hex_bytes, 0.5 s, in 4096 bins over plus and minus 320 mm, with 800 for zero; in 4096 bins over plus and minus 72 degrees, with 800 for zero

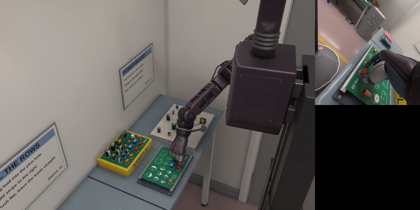R 76 957 911, 1 100 0, -41 1 -91, 12, tips 15 22 104, 15 56 105, 6 38 53, -9 36 47, -18 35 42. Base. Camera 1792, -2 59 81, 100 3 0

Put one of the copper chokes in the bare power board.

7E479274B7FA8018E3D607F57F98007F28098018007F88288017FA81F8027F8824800800800
